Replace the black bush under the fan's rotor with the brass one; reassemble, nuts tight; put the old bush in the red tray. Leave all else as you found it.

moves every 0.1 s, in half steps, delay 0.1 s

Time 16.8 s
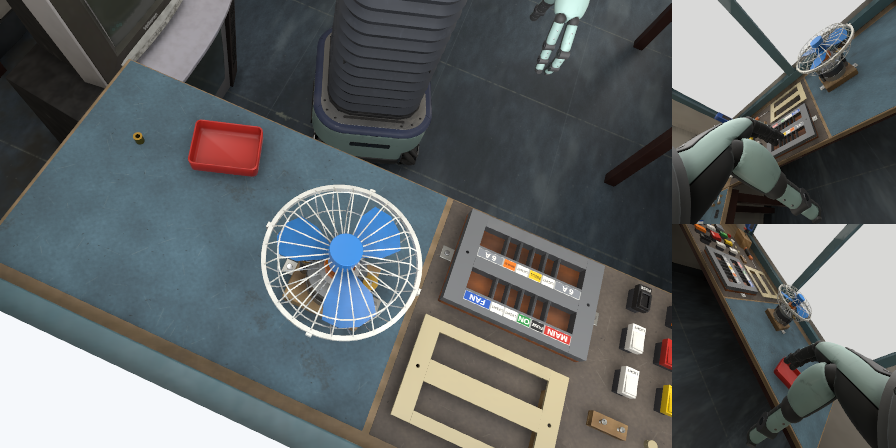C568 R505630418500600500496500400081t513490603i518589604m503590605e446609477 L590626376500600500503500600080t513510603i518411604m503410605e631625442

B539510480
B547511476
B553512473
B558513470
B561514468
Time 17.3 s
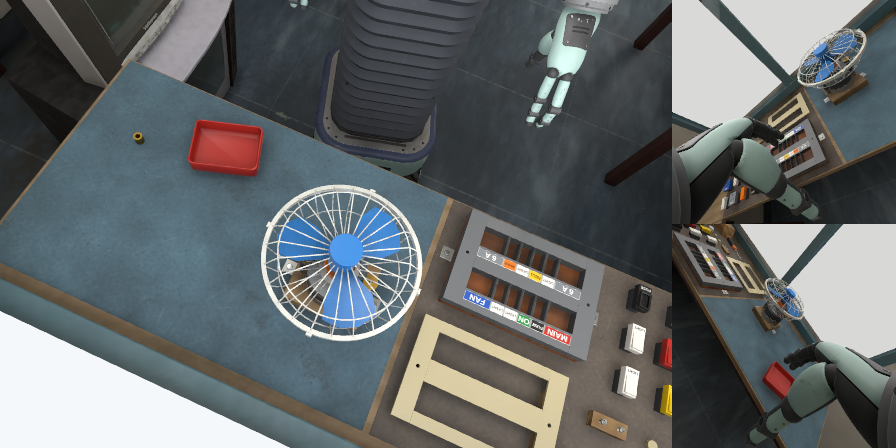C568 R502630401500600500489500401081t513490603i518589604m503590605e447610465 L584626353500600500511500599080t513510603i518411604m503410605e629625414

B564515466
B565515466
B565515466
B564515467
B561514469
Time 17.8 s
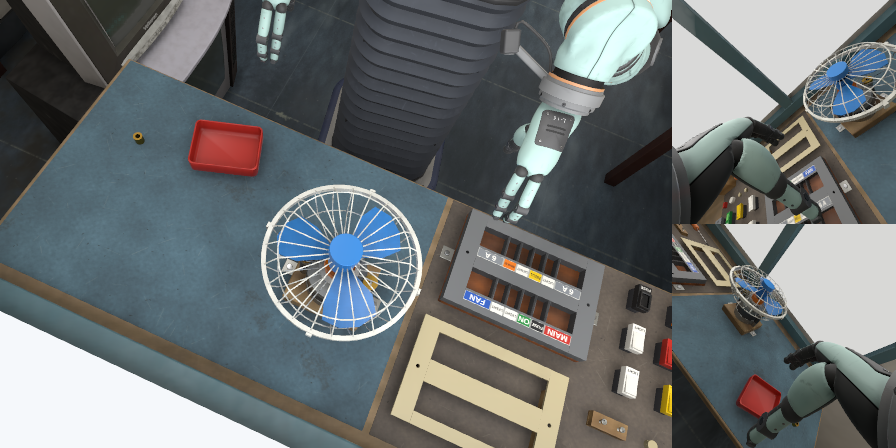C568 R493630372500600500475500403081t513490603i518589604m503590605e448609445 L567626314500600500525500597080t513510603i518411604m503410605e622625372

B557513471
B551512473
B545510476
B537509481
R502496506 B529507485
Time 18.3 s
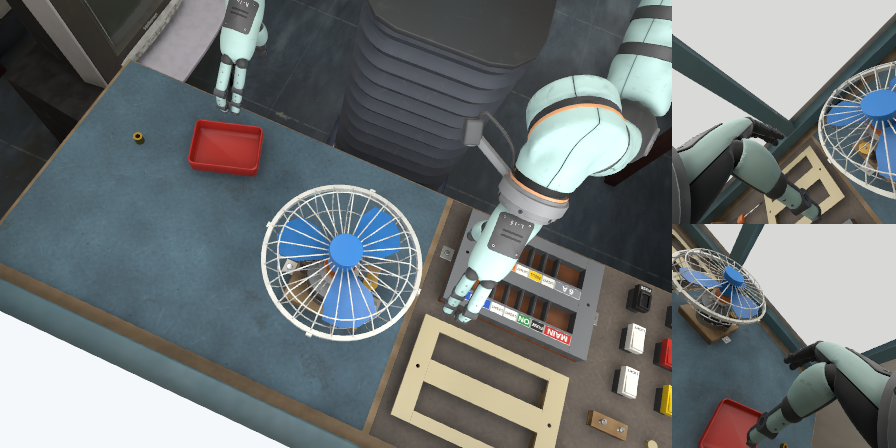C568 R483630351500600500465500406081t513490603i518589604m503590605e446609428 L550627284500600500535500594080t513510603i518411604m503410605e611625337

B520505489
B511503494
hold
hold
hold
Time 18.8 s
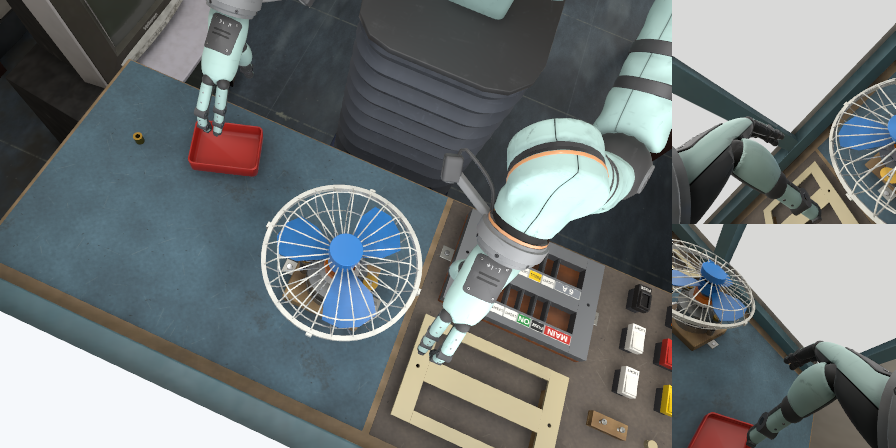C568 R480630344500600500462500408081t513490603i518589604m503590605e445609423 L544626276500600500538500592080t513510603i518411604m503410605e607625326

hold
hold
hold
hold
hold
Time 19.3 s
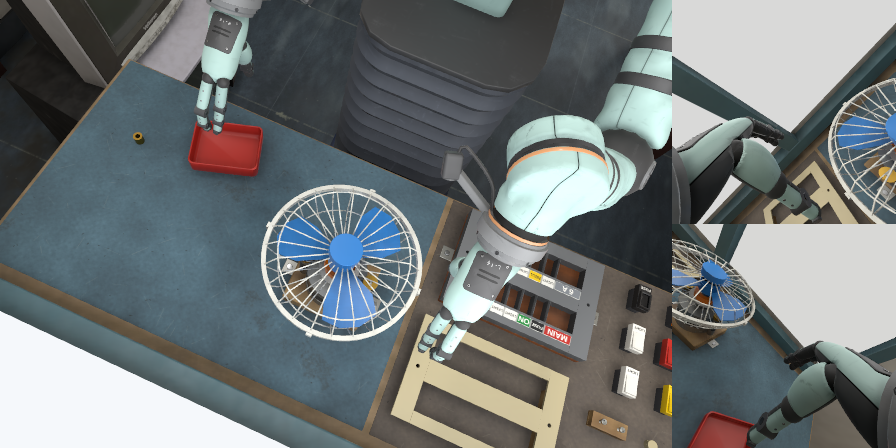C568 R479630345500600500462500408081t513490603i518589604m503590605e445609423 L544626276500600500538500592080t513510603i518411604m503410605e607625326

hold
hold
E499503
E498510
E497516
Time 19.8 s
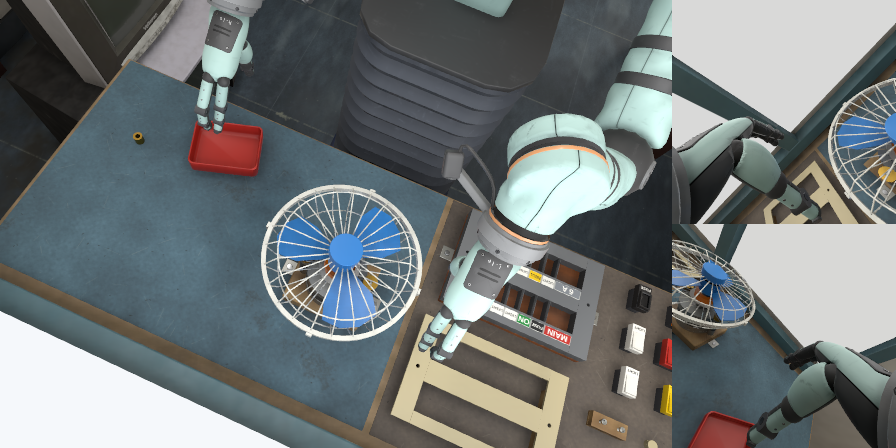C568 R480630345500600500462500408081t513490603i518589604m503590605e445609423 L544626276500600500538500592080t513510603i518411604m503410605e607625326

E498514
hold
hold
hold
hold
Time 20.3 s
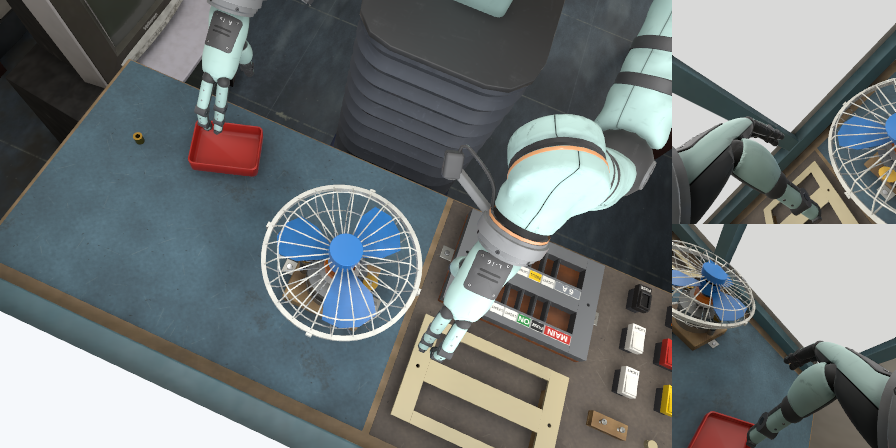C568 R480630345500600500462500408081t513490603i518589604m503590605e445609423 L544626276500600500538500592080t513510603i518411604m503410605e607625326

hold
hold
hold
hold
Li501500500m501500500
Li502500500
Lm502500500
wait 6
Ri501500500m501500500
Ri502500500
Rm502500500
hold
hold
hold
hold
R516494484500496500500t500502501i500495501m500497500 L515498507500514500500t500498501i500505501m500503500
R530494467500492500500t500508501i500489501m500492500 L528500512500528500500t500492501i500511501m500508500
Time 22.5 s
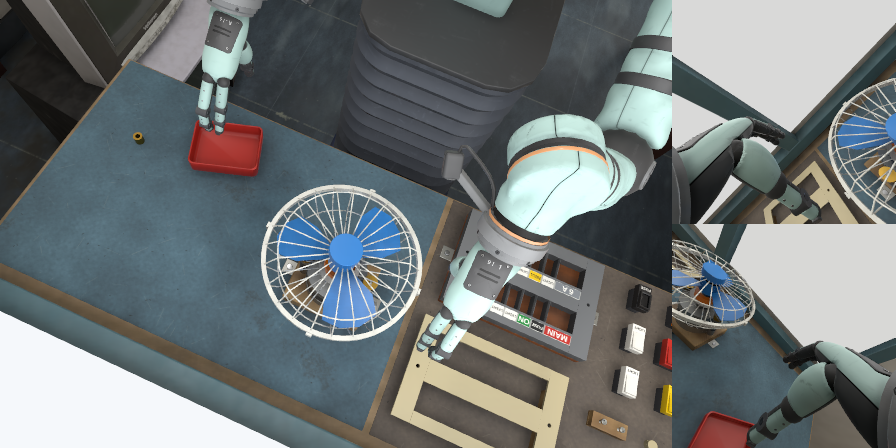C568 R480630345500600500462500408081t513490603i520589604m505590605e445609423 L544626276500600500538500592080t513510603i520411604m506411605e607625326

R548492447500488500500t500512501i500486501m500488500 L535500512500534500500t500488501i500514501m500512500
R563490429500484500500t500512501i500488500m500488500 L538500513501534502500t500488501i500512500m500512500
R569488420498482501500i500496500m500490500 L536500514501534502500i500511500m500512500
R570488419498480501500t500506499i500497500m500495500e547514404 L535502515500536500500t500494499i500511500m500512500
R570488419499480498500t500503498m500497500e554510409 L535500515500536500500t500497498i500511500m500512500
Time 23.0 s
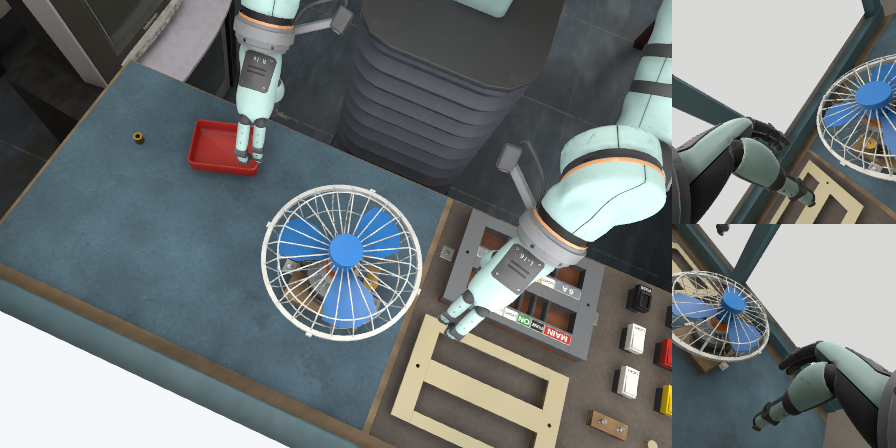C568 R493629329500600500473500404059t513503606i520573605m505576605e451612402 L553627279500600500564500577058t513497606i520428605m505425605e618628326

R570488419499480498500t500499500i500496500m500496500e555504415 L535500515500536500500t500494499i500512500m500512500
R569490420497480500500t501516499i500489499m500489498 L535500515500534500500t500490500i500506500m500511500
R567496424497482500500t500505500i500498500m500498500 L535500515501534502500t500489500i500505500m500505500
R556508434497488500500t501518498i500494500m500494499 L533500516503536500500t500489500m500504500
R544518447497494500500t499493500i500506500m500506501 L533500516502534499500t500497499i500504499m500503499
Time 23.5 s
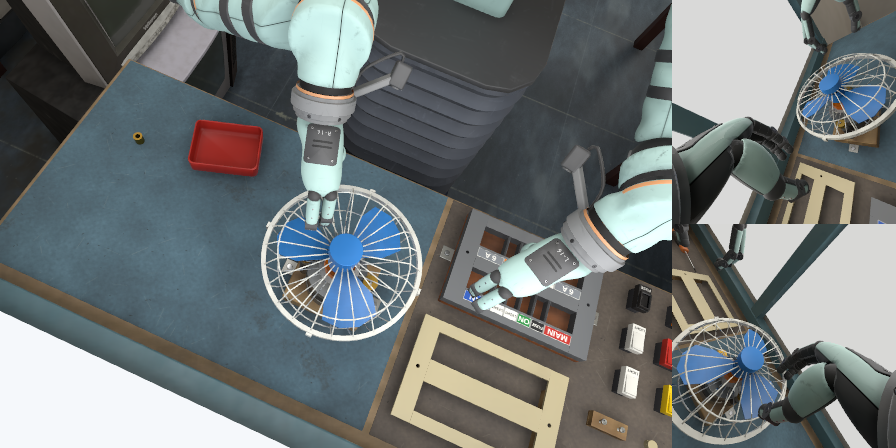C568 R511627306500600501491501400040t513513605i520566605m505566604e466612379 L562628283500600499586501551033t513487605i520441606m505441605e629629327

R532522463497496500500 L530500515500532500500t501484496i499510497m500510497
R522522475 L526500513500528500500t500497500i501500500m500501500
R509512489m500502500 L516500509500518500500t500491498i500503499m500503499
R502502499 Lt502480494i499508498m499508497
Lt499502501i500497501m500497501
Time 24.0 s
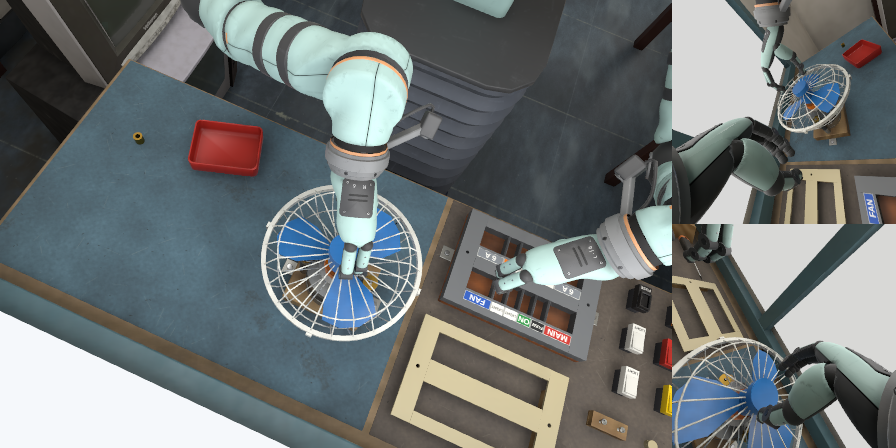C568 R519633296500600500495500400052t512507605i520571605m505572605e474613373 L569629286499600500596501526017t513476603i520447605m505446604e637628328

hold
hold
L500496503
R501496504 L500494503
R499494506 L499494506e492502499
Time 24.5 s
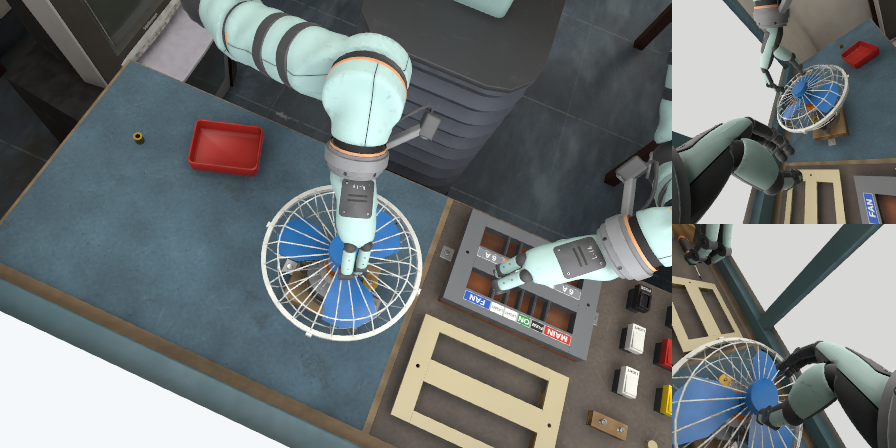C568 R519633296500600500495500400053t512507605i520572605m505572605e474613373 L569629286499600500597501526020t512476604i520444605m505444605e637628328

hold
L500496503
hold
hold
R500514503
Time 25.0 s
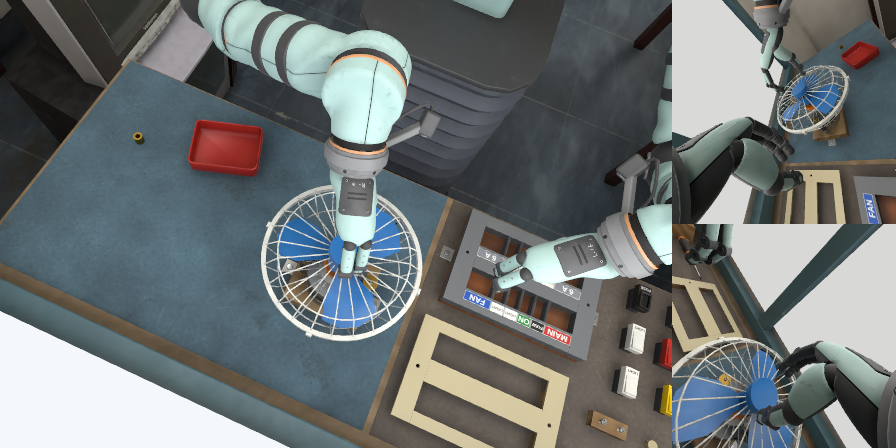C568 R519633297500600500495500400053t512507605i520572605m505572605e474613373 L569628286500600500597501526021t512477604i520444606m505444605e636628328

R500530503
R500532503
R500526503
R500514503
hold
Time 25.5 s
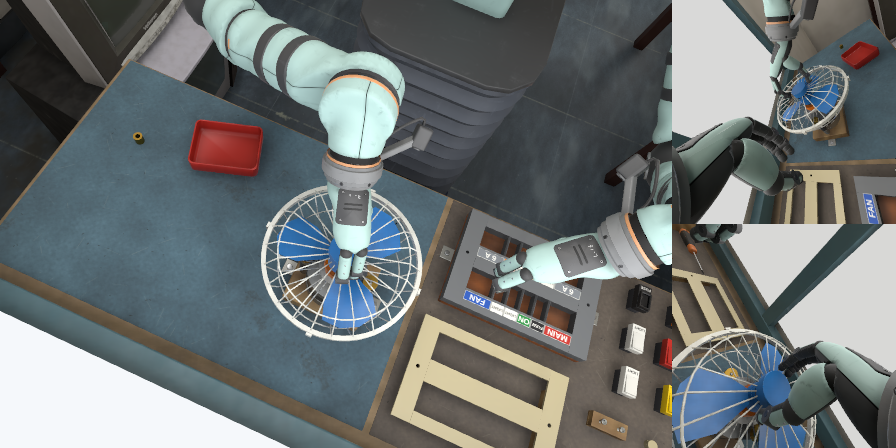C568 R519640297500600500495500400053t512507605i520572605m505572605e474617375 L569628286500600500596500526021t512477604i520444606m505444605e636628328

hold
Rt500501500i500497500m500497500
Rt500503500i500495500m500495500
Ri500495500m500495500
Rt500503500i500495500m500495500
Rt500503500i500495500m500495500
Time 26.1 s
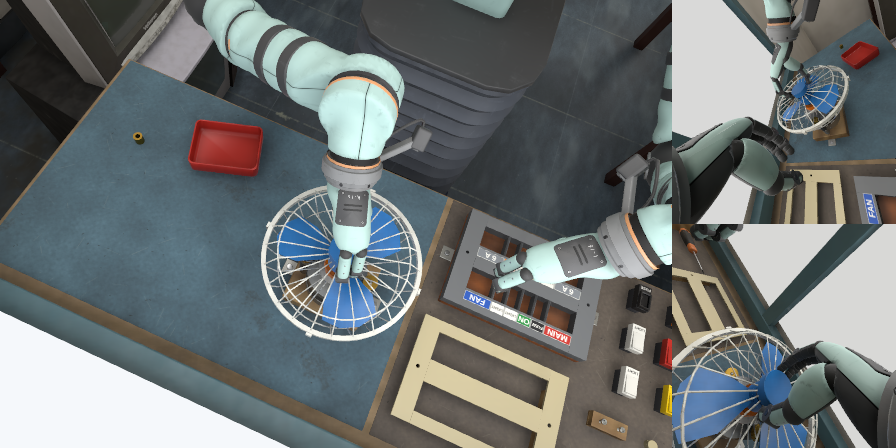C568 R519640297500600500495500400046t512509605i520567605m505568605e474617375 L569628286500600500596500526021t512477604i520444606m505444605e636628328

Rt500504500i500495500m500495500
Ri500501500m500500499
Rt500504500i500501500m500501500
Rt501507499i500496500m500496499
R500496503t502524494i499486497m500486496
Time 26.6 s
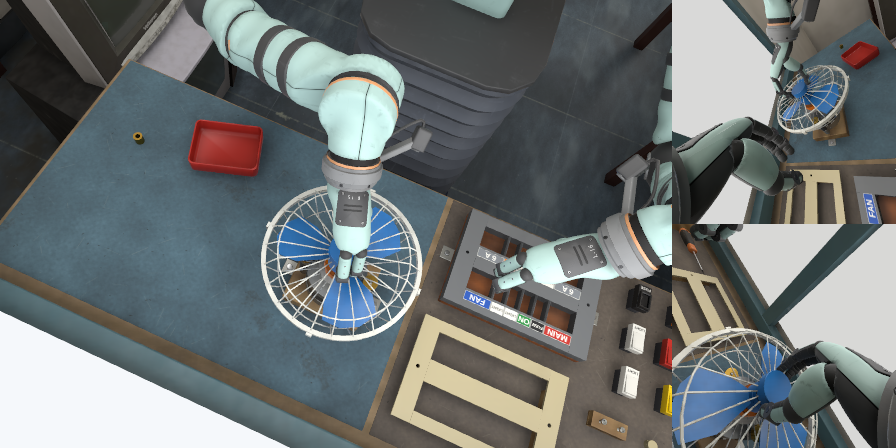C568 R519640297500600500495500400041t512512605i520566605m505566605e474617375 L569628286499600500596501526021t512477604i520444606m505444605e636628328

Rt504539485i498478494m499478492
Rt504542482i498476493m499476491
Rt505543480i497475492m499475490
hold
hold
Rt504543480
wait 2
R500490503
R500482503
R500476503500500500500
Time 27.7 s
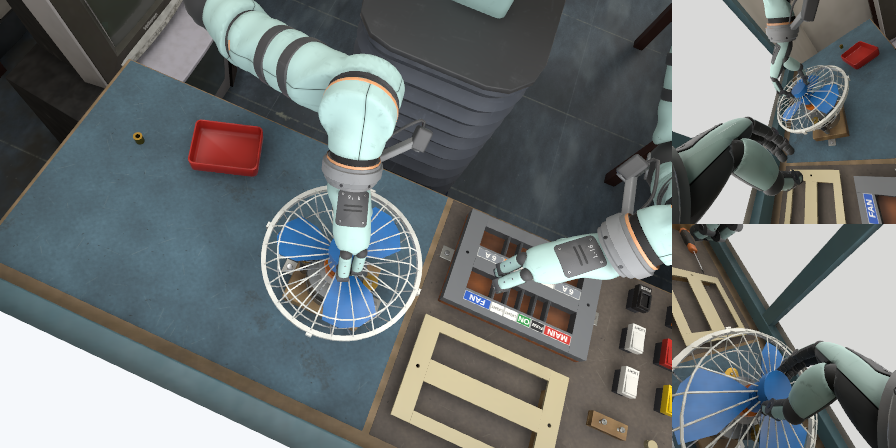C568 R519640297500600500495500400036t513515604i519563605m506563605e474617375 L569628286499600500596501526021t512477604i520444606m505444605e636628328

R500470503
R501478504
R500482503
hold
hold
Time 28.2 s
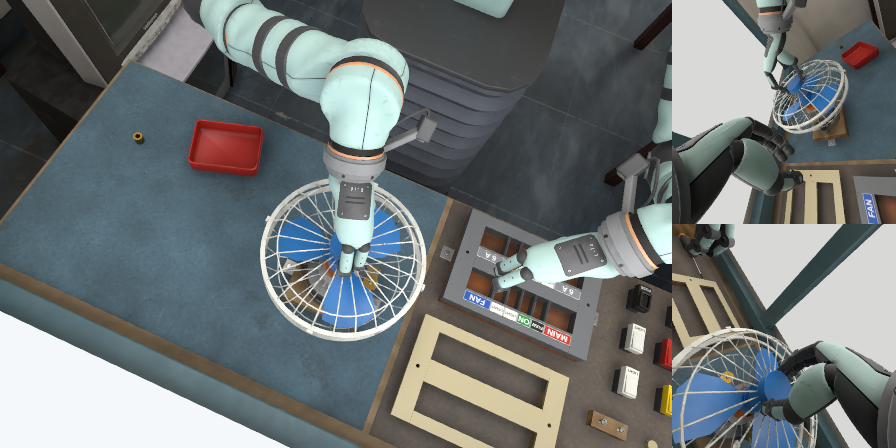C568 R519635297500600500495500400036t513515605i519563605m506563605e474615374 L569628286500600500596501526021t512477604i520444606m505444605e636628328

hold
hold
R501480504t504542481i499477493m499477491
R495466506500502500500t503539484i499479494m499479492
R466470511500504500500t502536486i498481495m499480493
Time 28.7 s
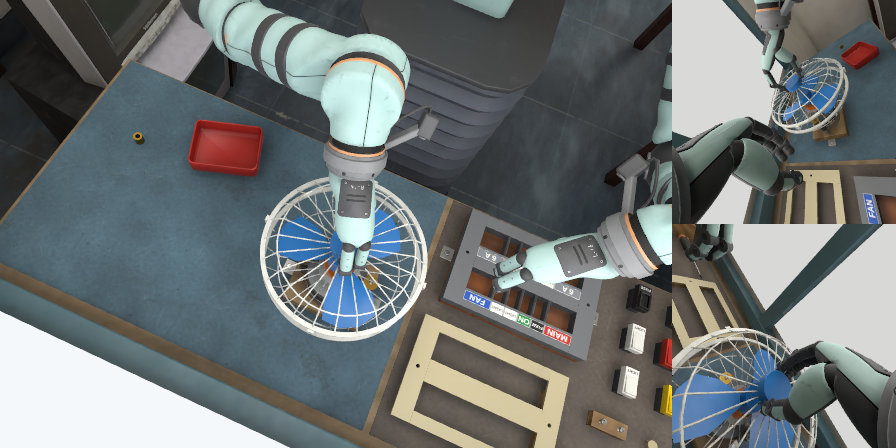C568 R519633297500600500495500400036t513515605i521562605m506563605e474614373 L569628286500600500596501526021t512477604i520444606m505444605e636628328

R435482519500506500500t503534488i497482496m498481494
R411490526500508500500t503533489i497483496
R400492528500510500500t504532489i498484496m499482494
R399494529500510500500t504532490
R399494529500510500500t504531490
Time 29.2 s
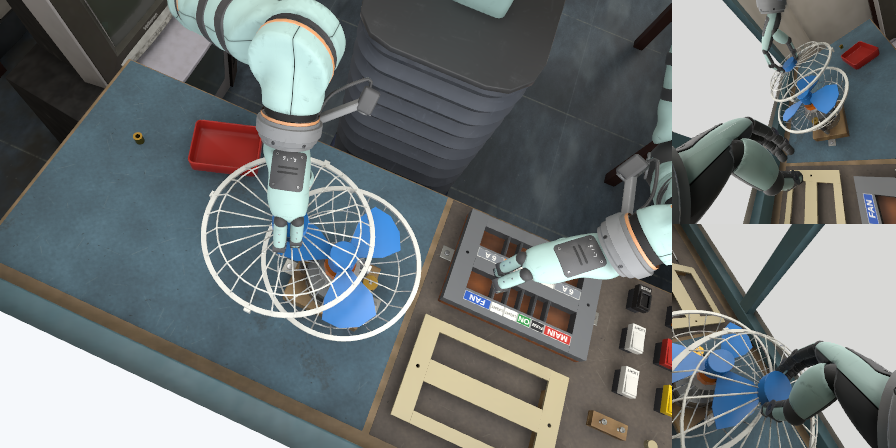C568 R498629302500600500488500401036t512514604i520562605m505563605e463612382 L569628286499600500597501526021t512477604i520444606m505444605e636628328

R400494528501510502500m499483494
R399494527501512502500
R400496528500512500500
R400502528500510500500e477496550
R411524526500514500500
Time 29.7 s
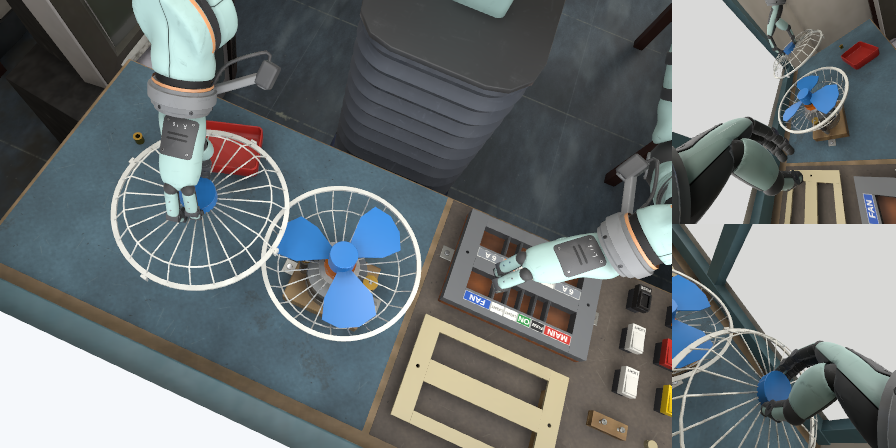C568 R470629309500600500478500403036t512514604i521562605m505563605e451609397 L569628286499600500596501526021t512477604i520444606m505444605e636628328

R423550522501518502500t503530491i498485496
R439574518501520502500
R456586514498522501500
R465594512498522501500m500484495
R468596510501520502500
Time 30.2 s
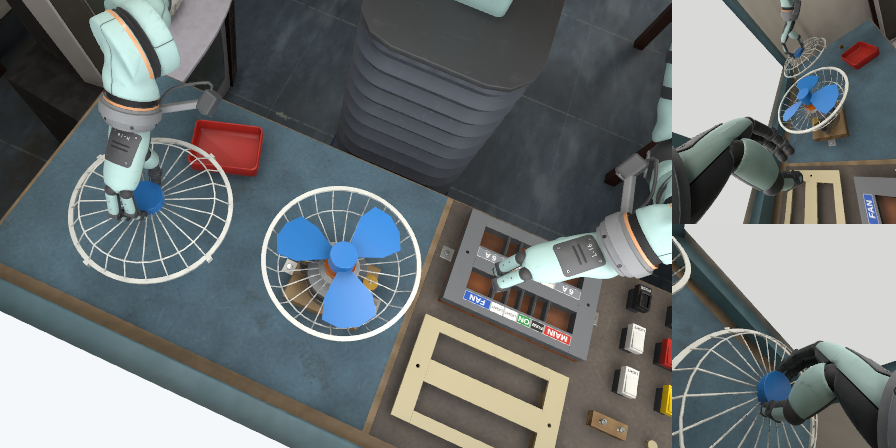C568 R452647314501600500461500408036t512514604i520562605m505563605e451615408 L569628286500600500596500526021t512477604i520444606m505444605e636628328

R477596509501514502500
R486594508498510501500
R495578503498506501500
R503560500
R504542499
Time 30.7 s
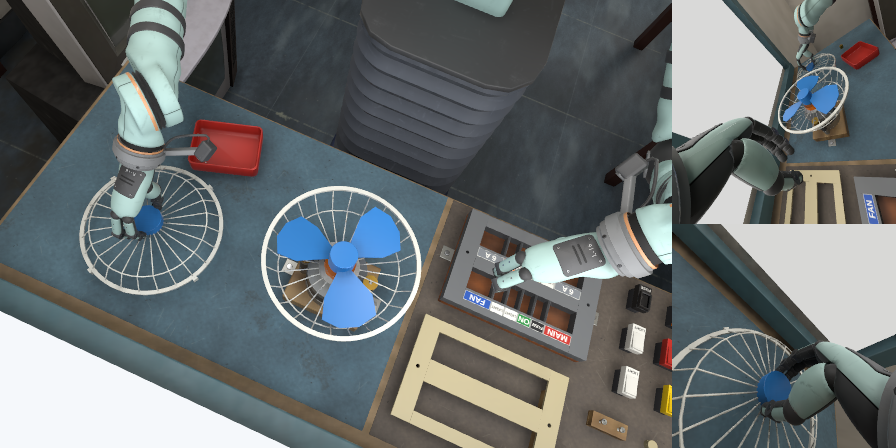C568 R446672316500600500452500413036t512514604i520562605m505563605e457624411 L569628286500600500596500526021t512477604i520444606m505444605e636628328

R504528502t502523494i498488497m500488496
R504512502t501508499i499496499m500496499
Rt500499500i500501500m500501500
Rt500499500i500502500
Rt500499500i500502500m500502500
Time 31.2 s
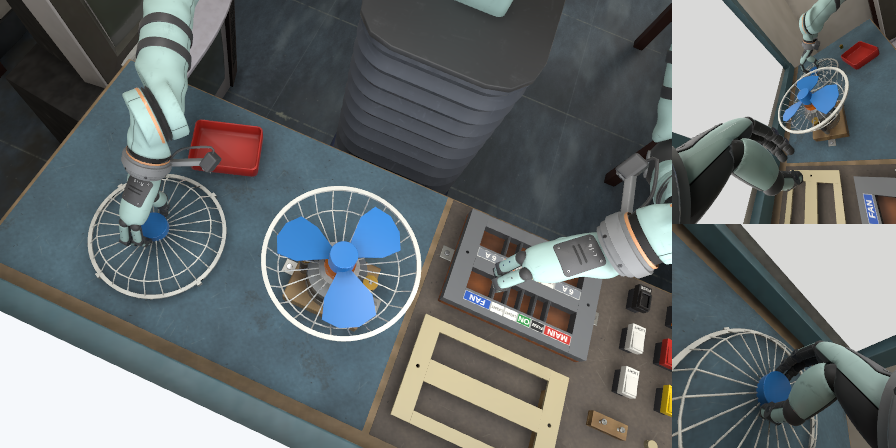C568 R447678316500600500452500412040t512511605i520563605m505564605e459626410 L569628286500600500596500526021t512477604i520444606m505444605e636628328

Rt500499500i500502500m500502500
Rt500495500i500505500m500506500
Rt500493500i500508500m500509500
Rt500495500i500506500m500506500
Rt500498500
Rt501501500i500501500
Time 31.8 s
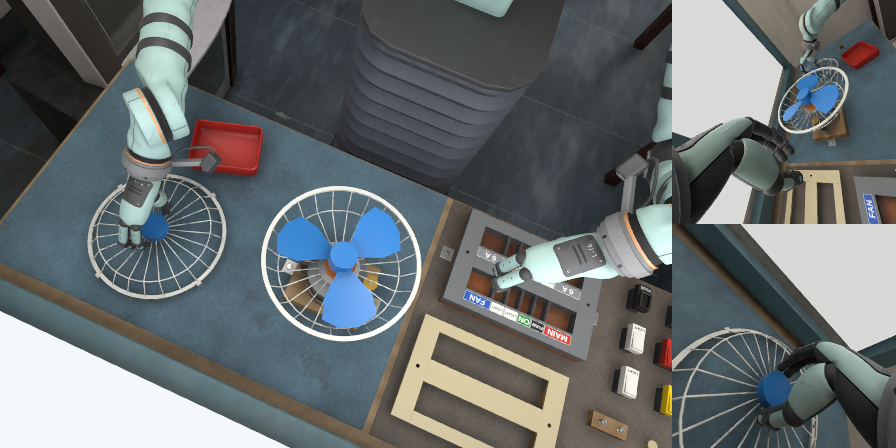C568 R447678316500600500452500412054t512505605i520571605m505572605e459626410 L569628286500600500596500526021t512477604i520444606m505444605e636628328

hold
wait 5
R502482499
R502464499
R504442502
R510426500500498500500t500503500i500497500m500497500
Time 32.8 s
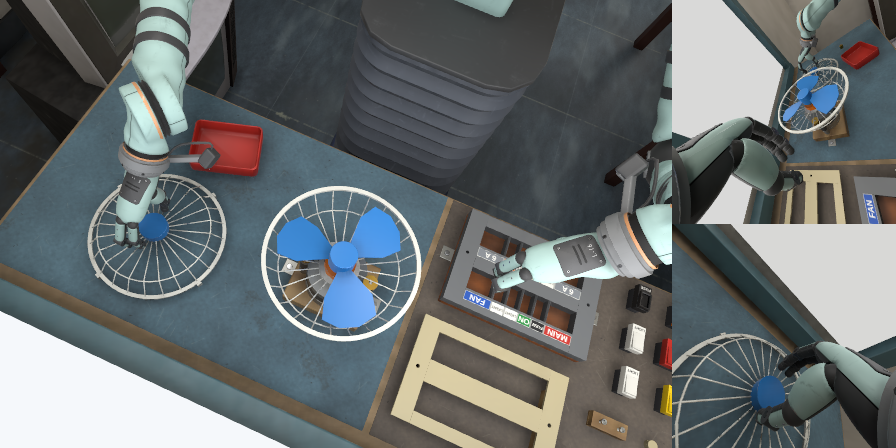C568 R447673315500600500452500412054t513506605i520572605m505573605e458625410 L569628286500600500596500526021t512477604i520444606m505444605e636628328

R533418494500488500500t500505500i500498500m500498500
R557416487500480500500t501516499i499492500m500492499
R569418484500476500500t500502500i500498500m500498500
R575420482502474499500t500514498i499492499m500492498
R577422481502472499500t499494500i500502500m500502500
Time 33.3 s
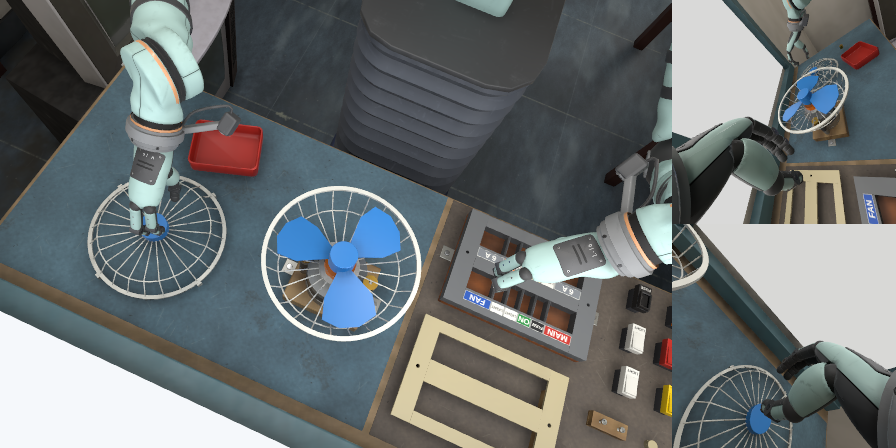C568 R459651312500600500465500406039t513515604i520566605m505567605e455620408 L569628286500600500596500526021t512477604i520444606m505444605e636628328

R579426481500472500500
R588438480500472500500m500504501
R596454477500474497500
R602474475500476497500
R604492474500478500500
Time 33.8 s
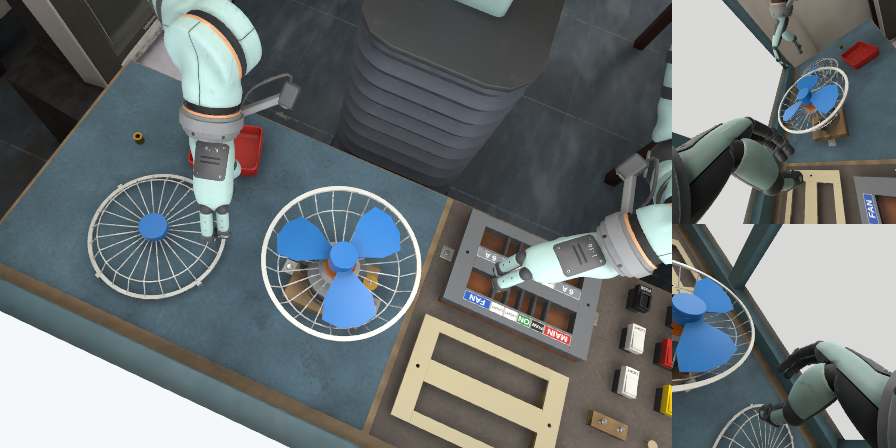C568 R483636306500600500490500400046t512510604i520568605m505569605e456615395 L569628286500600500596500526021t512477604i520444606m505444605e636628328

R604498474500480500500
R607500474499480498500
R605502476499480498500
R599504477500482500500
R570522485500486500500
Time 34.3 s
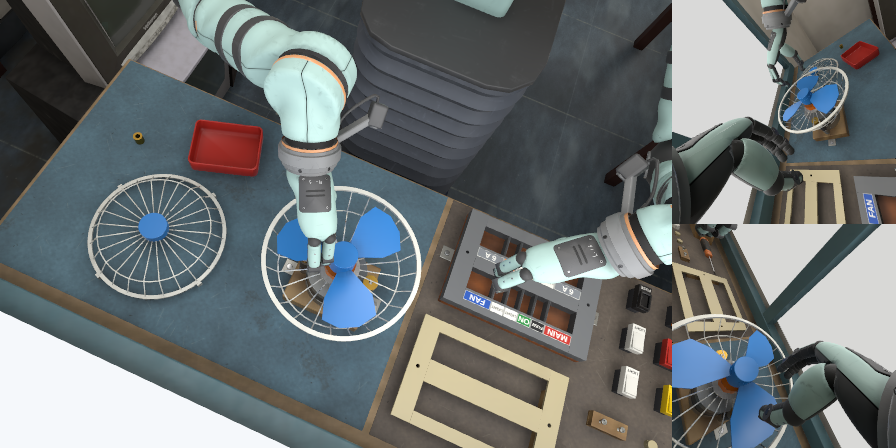C568 R512636298499600501509501400046t512510604i520568605m505569605e468616381 L569628286500600500596500526021t512477604i520444606m505444605e636628328

R537540494499492498500
R514540500
R501530502
R497516502
hold
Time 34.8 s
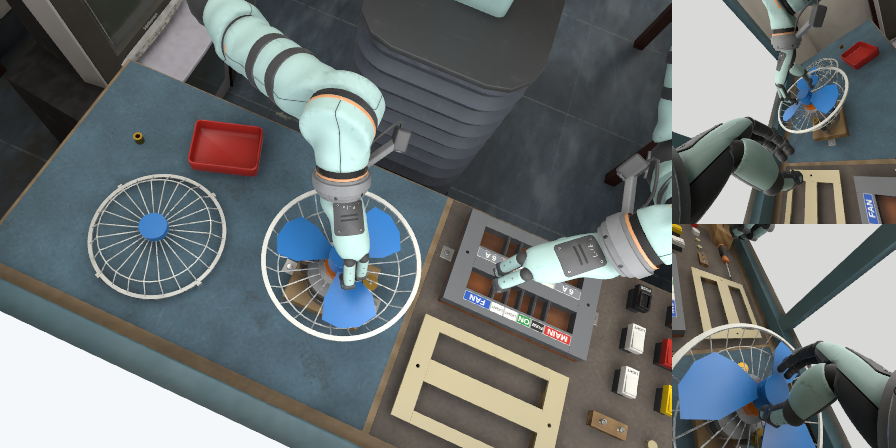C568 R519645296500600501514501401046t512510604i520568605m505569605e475619378 L569628286500600500596500526021t512477604i520444606m505444605e636628328

hold
Rt500504500i500497500m500497500
R500496503t500506500i500495500m500495500
Rm500495500
Rt500505500i500495500m500495500
Rt500504500i500495500m500495500
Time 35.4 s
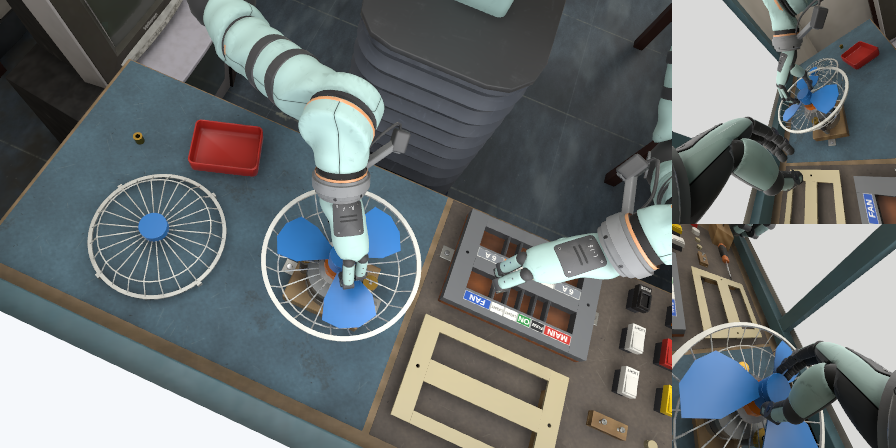C568 R519646296500600500514500401038t512514604i520564605m505565605e475620378 L569628286500600500596501526021t512477604i520444606m505444605e636628328

Rt500499500i500495500m500495500
Rt501500500i500499500m500499500
Rt501514497i499495499m500495498
Rt503529492i499489497m500489496
Rt504537486i498483495m499484494
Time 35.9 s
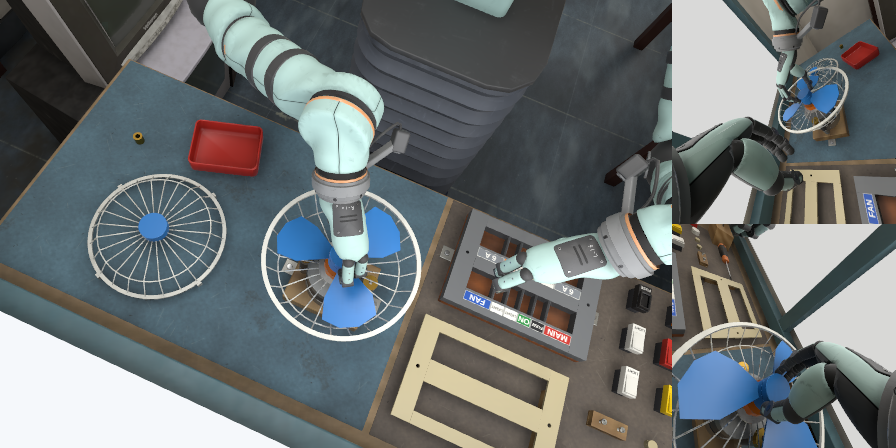C568 R519646296500600500514500401033t513515604i520560605m505561605e475620378 L569628286500600500596501526021t512477604i520444606m505444605e636628328

Rt503534487m499484494
Rt503535486i498481494m499482493
hold
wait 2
R500490503
R500484503
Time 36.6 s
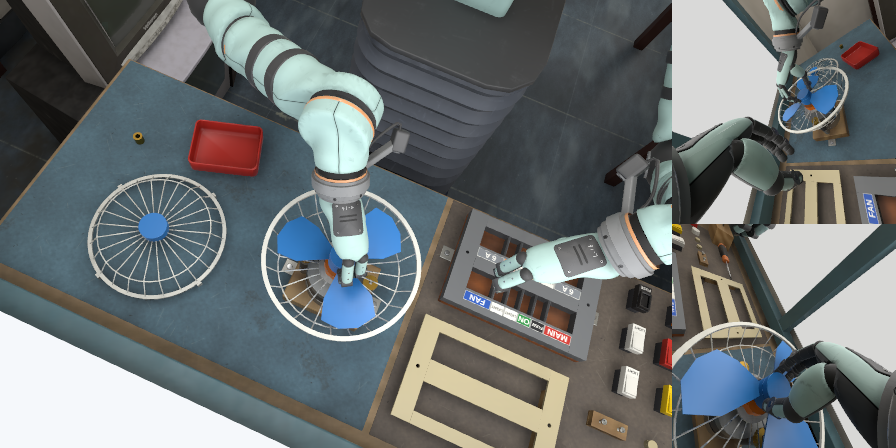C568 R519646297500600500514500401030t513518604i521560605m505561605e475620378 L569628286500600500596500526021t512477604i520444606m505444605e636628328

R501478502
R501474502
R501470502
R501480504
hold
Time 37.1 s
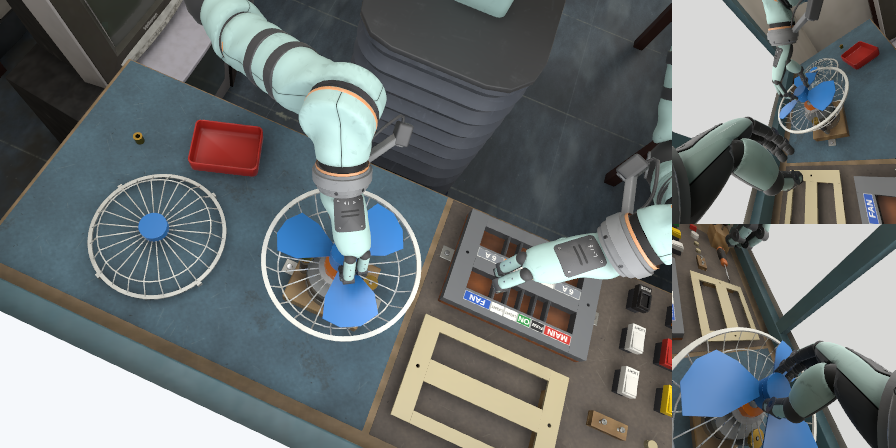C568 R519642296500600500514500401030t513518604i521559605m505560605e474618377 L569628286500600500597501526021t512477604i520444606m505444605e636628328

hold
hold
R500496503
hold
hold
hold
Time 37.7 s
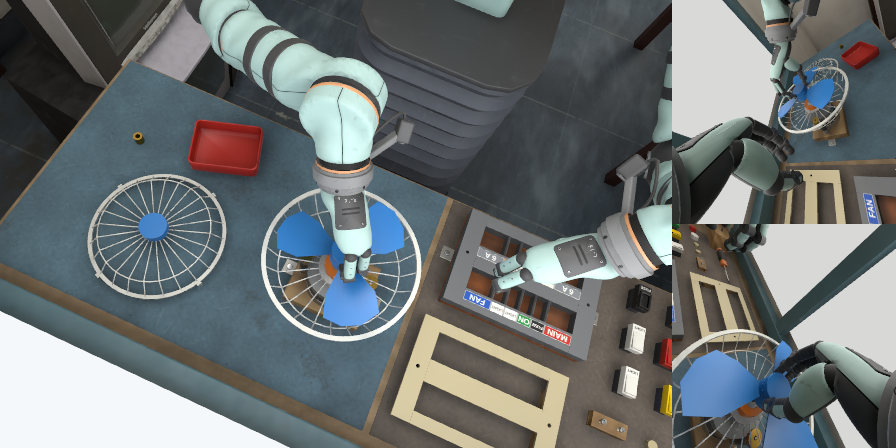C568 R519641297500600500514500401030t513518604i521559605m505560605e474618377 L569628286500600500596501526021t512477604i520444606m505444605e636628328

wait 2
R496482505t503532488i497483495m500484494
R491470511500502500500t503530489i497485495m500485494
R473476531500510500500t502529490i498485496m500486495
R451488552500516500500t502528491i498486496m500487495
R435494565500520500500t502527491i499486496
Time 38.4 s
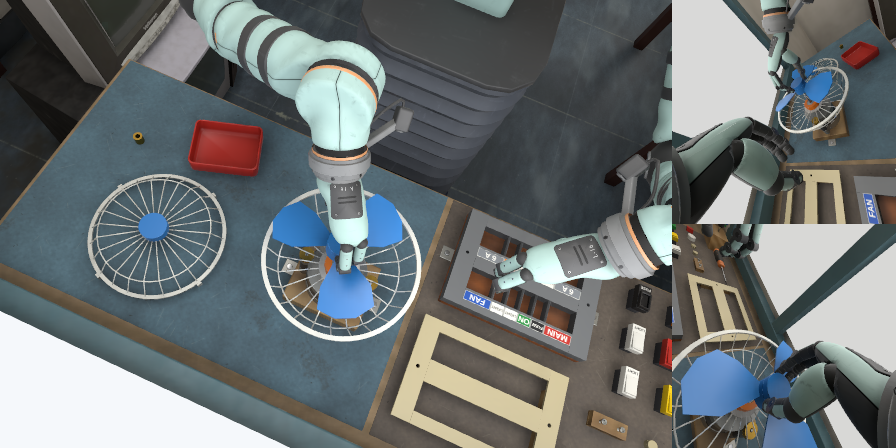C568 R516637299500600500511500401030t513518604i520560605m505560605e471617379 L569628286499600500597501526021t512477604i520444606m505444605e636628328

R427496573500524500500t502526492m501487496
R425494574500526500500i499487497
R425494574500526500500m500488496e457504574
R425496574503524500500t502525492e461500576
R425496574503524500500
